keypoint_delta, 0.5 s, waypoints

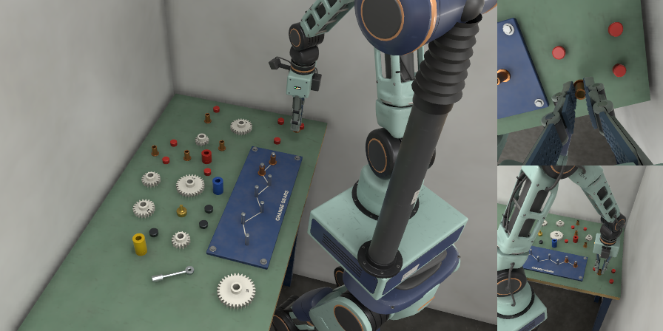R 150 919 1118, -1 100 1, 28 -1 96, 14. Camera 992, 1 70 71, 100 -2 0

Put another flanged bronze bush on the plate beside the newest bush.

R457471401504499513497500486
